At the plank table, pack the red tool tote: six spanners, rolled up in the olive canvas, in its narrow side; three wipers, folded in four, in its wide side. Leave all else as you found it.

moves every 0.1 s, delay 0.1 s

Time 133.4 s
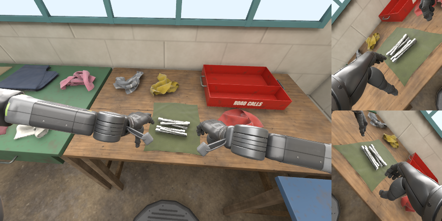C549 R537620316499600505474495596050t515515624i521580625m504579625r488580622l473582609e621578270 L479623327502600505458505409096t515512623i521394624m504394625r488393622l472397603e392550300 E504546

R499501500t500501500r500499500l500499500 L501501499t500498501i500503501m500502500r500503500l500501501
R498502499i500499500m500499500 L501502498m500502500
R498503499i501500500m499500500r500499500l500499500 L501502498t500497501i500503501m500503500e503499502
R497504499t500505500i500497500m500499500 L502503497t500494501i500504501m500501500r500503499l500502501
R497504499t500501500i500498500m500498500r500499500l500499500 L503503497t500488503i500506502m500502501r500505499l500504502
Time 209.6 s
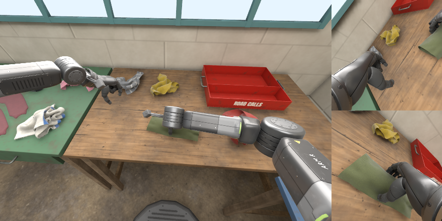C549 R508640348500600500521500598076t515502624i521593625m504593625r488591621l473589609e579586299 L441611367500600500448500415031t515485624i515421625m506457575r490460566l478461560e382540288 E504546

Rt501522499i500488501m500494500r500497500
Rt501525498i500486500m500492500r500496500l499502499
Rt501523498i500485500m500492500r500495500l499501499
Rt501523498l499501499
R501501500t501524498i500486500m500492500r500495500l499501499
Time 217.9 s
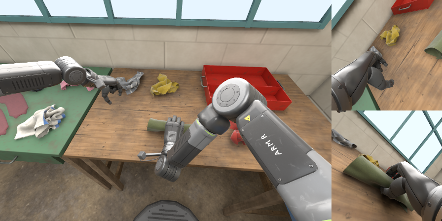C549 R508635343514569571510428569033t516525624i521572625m504572625r487572621l473568609e545561309 L442611367500600500448500415031t515485624i515421625m506457575r490460566l478461560e382539288 E504546

R500500498
R501501497
R501500497t501522493
Rt501521494i500488498
R500499500t501520495m500494499
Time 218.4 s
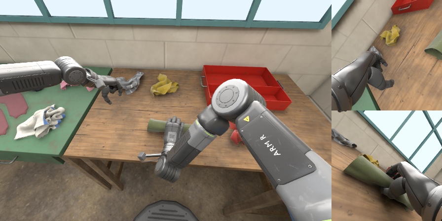C549 R508636342514569571510428569033t516525624i521572625m504572625r487572621l473568609e545561308 L442611367500600500448500415031t515485624i515421625m506457575r490460566l478461560e382539288 E504546

Rt500515496i500491498m500495499r500499500l500501500
R501497500t499504499i500497500m500499500r500501500l500505500
R501496500t499489501i500505500m500505500r500504501l500508500
R501495500i500504501m500503501r500501500l500505500
R501496500t499487501i500508501m500506501r500505500l500507500
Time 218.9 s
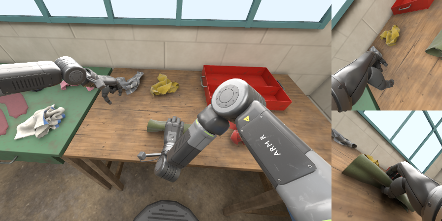C549 R507636343514569571510428569029t516526624i521570625m504571625r487573621l473573609e545561308 L442611367500600500448500415031t515485624i515421625m506457575r490460566l478461560e382539288 E504546

R501497501t499493500i500503500m500502500r500502500l500502500
R501497501t499491500i500506500m500506500r500506500l500506500
Rt500497500i500502500m500502500r500502500l500502500
R501497499t500493500i500506500m500506500r500506500l500505500
R500497497t500496500i500503500m500503500r500503500
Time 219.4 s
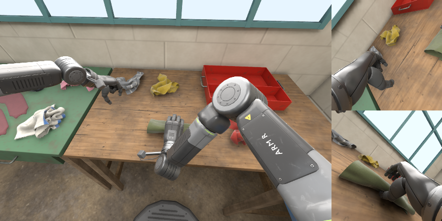C549 R508634344514569571510428569051t515512624i521578626m504578625r487578621l473581609e545560309 L442611367500600500448500415031t515485624i515421625m506457575r490460566l478461560e382539288 E504546

R500497495t500492500i500506500m500507500r500507500l500504500
R500497493t500495500i500503500m500503500r500503500l500503500
R499497492t500491500i500506500m500506500r500506500l500503500
R499496492t500493500i500503500m500503500r500503500l500504500e501502500
R499496492t500490499i500506500m500506500r500506500l500506499e501503500
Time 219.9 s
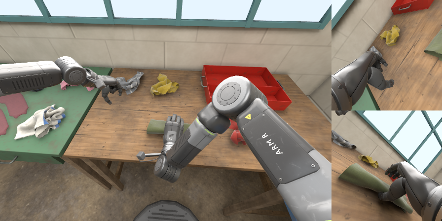C549 R507633342514569571510428569064t515506625i521585626m504585625r487585622l473586609e545559309 L442611367500600500448500415031t515485624i515421625m506457575r490460566l478461560e382539288 E504546

R500497492e500502500
R500497494498500500500t500491499i500506500m500506500r500506500l500505498e504499501
R500497496496500501500t500492499e508499501
R501498499494500501500t500491499i499505500m500505500r500505500l499505498e512497502
R501498501492500502500t500492499i499504500m500504500r500504500
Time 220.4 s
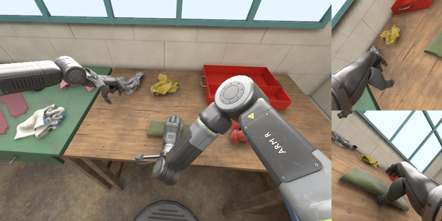C549 R506632339514571569511430571081t515497624i522593626m504593626r487593622l473593608e547559309 L442611367500600500448500415031t515485624i515421625m506457575r490460566l478461560e382539288 E504546

R501498503491500502500t500492499i500505500m500505500r500505500l499505498e517494502
R501497503491500502500t500492499m500504500r500504500l500503498
R502498503491500502500t500494499i500504500m500504500r500504500l500504498
R502497503491500502500t501500500i500504499m500505500r500505500l500504498e514494500
R501497503491500502500t500503501i500504499m500505500l499505497
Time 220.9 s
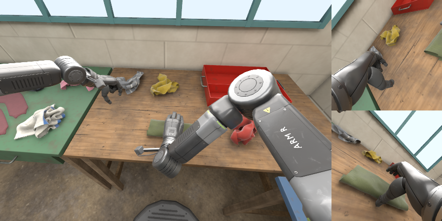C549 R507632339512582556513443581096t515486622i521600626m504599626r487600622l473598606e555556310 L442610367500600500448500415031t515485624i515421625m506457575r490460566l478461560e382539288 E504546

R501497503491500502500t500502501i500503499m500505500r501505500l500504498
R501497503491499502500
R501497503490499502500r500502500
R502497503489500502500i500502500
R502497504488500502500
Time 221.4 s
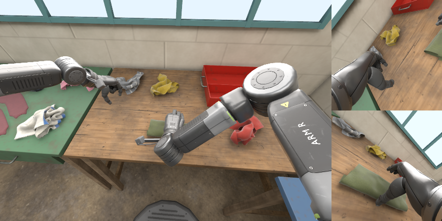C549 R507631341508591541514458590096t515488623i521605625m504606626r488607622l472604603e562552309 L441611367500600500448500415031t515485624i515421625m506457575r490460566l478461560e382539288 E504546

R502497504487500503500
R502497504487500503500
R502497504487500503500
R502497504487500503500
R502497504487500503500
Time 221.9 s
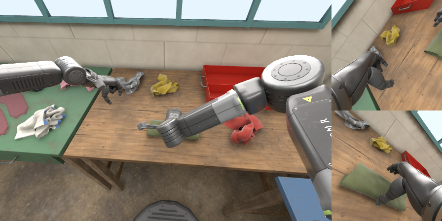C549 R507631343504598519516480597096t515488623i521606624m504606626r487607622l472604602e569547308 L441611367500600500448500415031t515485624i515421625m506457575r490460566l478461560e382539288 E504546

R502497504488500502500
R501497502491500502500
R501497501494500501500
hold
hold
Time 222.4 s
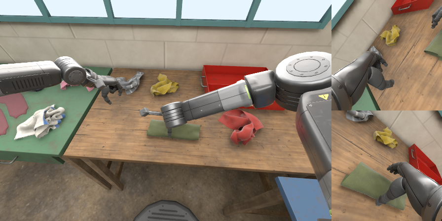C549 R507630344500600501516499599096t515488623i521606624m504606626r487607622l472604602e573545307 L441611367500600500448500415031t515485624i515421625m506457575r490460566l478461560e382539288 E504546

hold
hold
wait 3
R501504498
R501509497
R501515495e501518501
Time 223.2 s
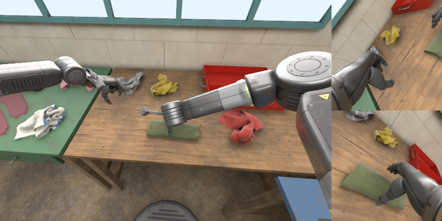C549 R507630344500600500516500599096t515488623i521606624m504606626r487607622l472604602e573545308 L441611367500600500448500415031t515485624i515421625m506457575r490460566l478461560e382539288 E504546

R501518494t500501501i500498501m500499500r500498500l500499501e505525500
R501515495e503521500
R501510497t500503501i500496501m500498499r500498500l500498501
R501506498t500505502i500496501m501500500r500497500
R501503498t500510502i500494501m500499500r500495500l500497502
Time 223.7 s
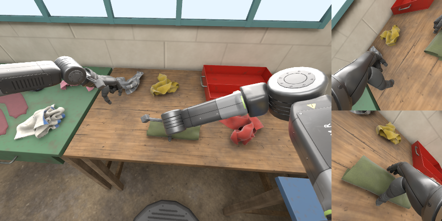C549 R507638342500600500516500599096t515490623i521603625m504604625r487604622l472602603e574554308 L441611367500600500448500415031t515485624i515421625m506457575r490460566l478461560e382539288 E504546

R500502499t500503500i500497500m500495500l500499500
R500502499t500503501i500497501m500497500r500495500l500497502
Rt500511501i500492501m500495500r500495500l500496502
Rt500499500i500499500m500499500r500499500l500501500
Rt500506500i500495500m500497500r500497500l500498501
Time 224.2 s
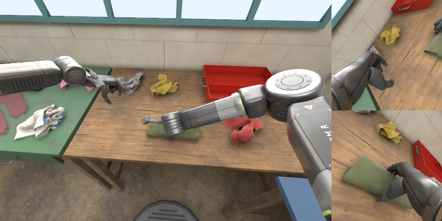C549 R507640342500600501516499599086t515499626i521599626m504600625r487598622l472599605e573555308 L441610367500600500448500415031t515485624i515421625m506457575r490460566l478461560e382539288 E504546

R501499499t500514500i500491501m500496500r500497500l500497501
Rt500522501i499487502m500494501
Rt501521500i499487502m500493501r500496500l500497501
Rm500493500
Ri500487501
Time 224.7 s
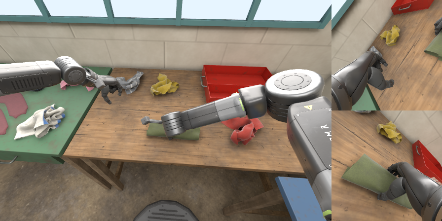C549 R507640342500600501516499599080t515503626i521597626m504598626r487596621l473595607e573555308 L441610367500600500448500415031t515485624i515421625m506457575r490460566l478461560e382539288 E504546

hold
Rt500513498i500489500m500495500r500496500l500497501
Rt500511497i500490499m500494500r500494500l500495502
Rt500512497i500488499m500494500r500494500l500495502
Rt501515496i500483498m500489499r500490500l500491501
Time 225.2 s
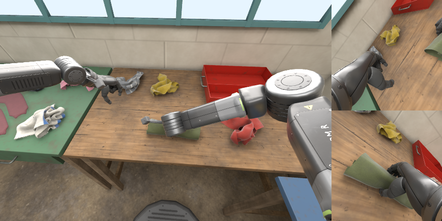C549 R507640342500600500516499599053t516520625i521587626m504589625r487590621l473591608e573555308 L441610367500600500448500415031t515485624i515421625m506457575r490460566l478461560e382539288 E504546

Rt501511497i500486498r500489500l500489500
Rt501513497i500486498m500491499r500490500l500491500
Rt500510498m500493499r500491500l500494500
Rl500496500
Rt500515497i499488499m500494499r500497500
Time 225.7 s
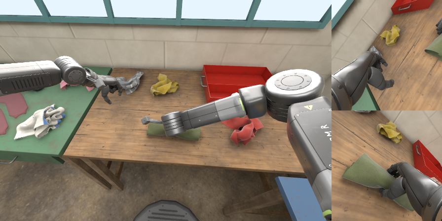C549 R507640342500600500516500599045t516520624i521580625m504580625r487580622l473578609e573555308 L441610367500600500448500415031t515485624i515421625m506457575r490460566l478461560e382539288 E504546

Rt500518496i499488499m500494499r501497499l500498500
Rt501521495i500487498m500493499r501496499
Rt501521495i500486498l500498500
Rt501521495i500486498
Ri500486498m501493499l500498500
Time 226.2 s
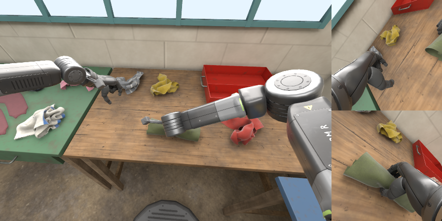C549 R507640341500600500516500599040t517522624i521577625m504577625r488577621l473575609e573555308 L441610367500600500448500415031t515485624i515421625m506457575r490460566l478461560e382539287 E504546

Rt500518496l500498500
Rt500516496i500486497m500493499l500497500
Rt500516496i499486497r500498500l500497500
Rm500493498l500497500
Rr500498500
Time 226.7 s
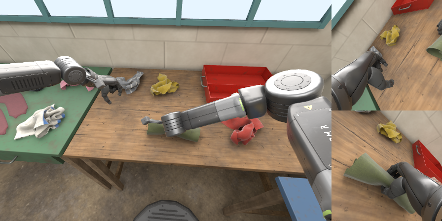C549 R507640342500600500516500599032t517528623i521574625m504575625r488575621l473573609e573555308 L441610367500600500448500415031t515485624i515421625m506457575r490460566l478461560e382539287 E504546

Rr500497500
hold
Rl500498500
Rr500497499
hold
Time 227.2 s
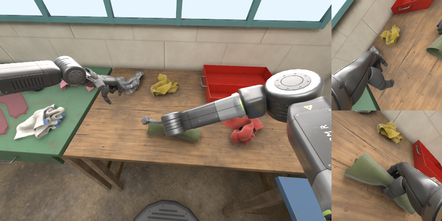C549 R507640342500600500516500599031t517528623i521574625m504574625r488574622l472572609e573555308 L441610367500600500448500415031t515485624i515421625m506457575r490460566l478461560e382539287 E504546

Rl500498500
hold
R501497499
Rr500498500
hold
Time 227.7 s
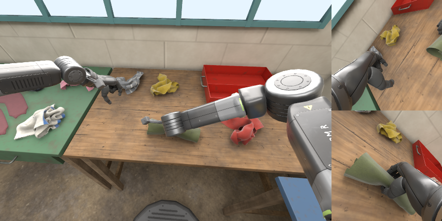C549 R507640342500600500516500599031t517528623i521574625m504574625r488574621l472572609e573555308 L441610367500600500448500415031t515485624i515421625m506457575r490460566l478461560e382539287 E504546

hold
R501497499r500497500
R501496499
R501495499
R501494499r500497499
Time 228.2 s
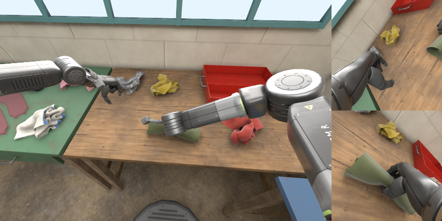C549 R507640342500600500516500599031t517528623i521574625m504574625r487573622l472571609e574555308 L441610367500600500448500415031t515485624i515421625m506457575r490460566l478461560e382539287 E504546

R501491500m500493499
R501489501
R501487503i500486497r500498500
R502485504t500517495l500499500
R502482506i500486497
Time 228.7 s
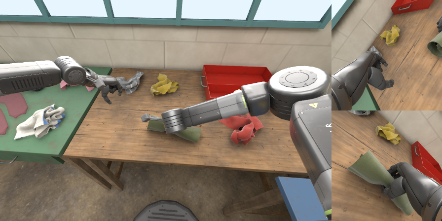C549 R507636342500600500516500599031t517528623i521574625m504574626r487572621l472570609e574553307 L441610367500600500448500415031t515485624i515421625m506457575r490460566l478461560e382539287 E504546

R502482507m500493498r500498500l500498500
R502484509502500500500t501518495i500486497
R502487510504500499500
R501489512506500499500r500497499
R501492512508500499500i499485497
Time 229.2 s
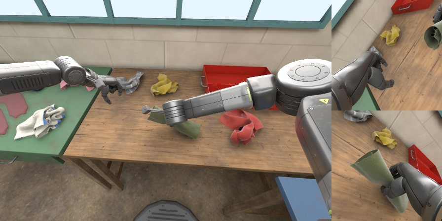C549 R508629347501600503516497599029t516528623i521573625m504571625r487572622l472569609e575549307 L441610367500600500448500415031t515485624i515421625m506457575r490460566l478461560e382539287 E504546

R501494507506500499500
hold
Ri500485497l500499500
Rt501519495m501495499
hold
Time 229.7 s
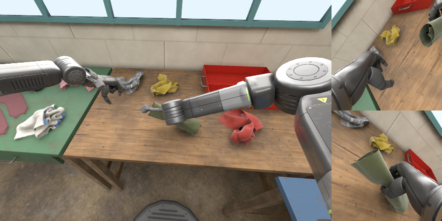C549 R508628351502599510516490598029t516528623i520573626m503571625r487571621l472568609e574548307 L441610367500600500448500415031t515485624i515421625m506457575r490460566l478461560e382539287 E504546

hold
R501498499t501520494i500485496m500494498l500499500
R501499499
hold
hold
